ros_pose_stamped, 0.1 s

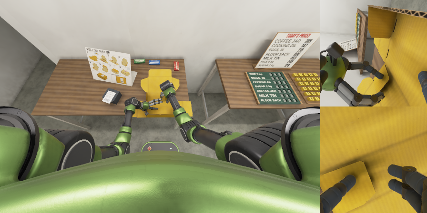R 567 -47 49, 24 28 -93, 14 94 32, 45, tips 0 -34 147, 12 28 147, -12 28 147. L 470 14 86, 20 -95 -25, -6 24 -97, 126, tips 0 74 146, 12 -73 147, -12 -73 146. Base. Head 0 66. Camera 89 -1 910, 41 0 -91, 0 -100 0
right_pose: {position: {x: 0.5672, y: -0.0468, z: 0.0487}, orientation: {x: 0.088, y: 0.978, z: 0.153, w: 0.108}}
right_gripper: {position: 0.0455}
right_thumb: {thumb_x: 0.0000, thumb_y: -0.0343, thumb_z: 0.1470}
right_index: {index_x: 0.0115, index_y: 0.0282, index_z: 0.1470}
right_middle: {middle_x: -0.0115, middle_y: 0.0282, middle_z: 0.1470}
left_pose: {position: {x: 0.4701, y: 0.0139, z: 0.0858}, orientation: {x: -0.084, y: 0.785, z: -0.611, w: 0.060}}
left_gripper: {position: 0.1261}
left_thumb: {thumb_x: 0.0000, thumb_y: 0.0737, thumb_z: 0.1457}
left_index: {index_x: 0.0115, index_y: -0.0732, index_z: 0.1465}
left_middle: {middle_x: -0.0115, middle_y: -0.0729, middle_z: 0.1463}
base: {forward: 0.0000, left: 0.0000, turn_left: 0.000}
head: {pan: 0.001, tilt: 1.152}

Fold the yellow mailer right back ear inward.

right_pose: {position: {x: 0.5682, y: -0.0464, z: 0.0478}, orientation: {x: 0.088, y: 0.978, z: 0.153, w: 0.107}}
right_gripper: {position: 0.0417}
right_thumb: {thumb_x: 0.0000, thumb_y: -0.0312, thumb_z: 0.1459}
right_index: {index_x: 0.0115, index_y: 0.0281, index_z: 0.1470}
right_middle: {middle_x: -0.0115, middle_y: 0.0281, middle_z: 0.1470}
left_pose: {position: {x: 0.4673, y: 0.0160, z: 0.0759}, orientation: {x: -0.087, y: 0.778, z: -0.618, w: 0.069}}
left_thumb: {thumb_x: 0.0000, thumb_y: 0.0990, thumb_z: 0.1306}
left_index: {index_x: 0.0115, index_y: -0.0732, index_z: 0.1466}
left_middle: {middle_x: -0.0115, middle_y: -0.0728, middle_z: 0.1464}
base: {forward: 0.0000, left: -0.0001, turn_left: 0.000}
